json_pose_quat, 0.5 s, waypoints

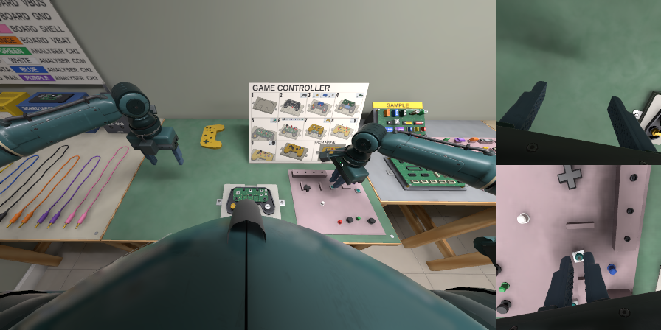R 418 -310 41, 0 0 -100, 99 16 0, 14. L 447 256 129, 0 0 -100, -1 -100 0, 75. Base. Head 0 52. Camera 105 0 536, 62 0 -78, -1 -100 0
{"right": {"position": [0.418, -0.310, 0.041], "rotation": [0.001, 0.647, 0.763, 0.000], "gripper": 0.014}, "left": {"position": [0.447, 0.256, 0.129], "rotation": [0.001, 1.000, -0.006, 0.001], "gripper": 0.075}, "base": [0.000, 0.000, 0.000], "head": [-0.006, 0.900]}

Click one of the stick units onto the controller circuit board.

{"right": {"position": [0.419, -0.310, 0.022], "gripper": 0.000}}
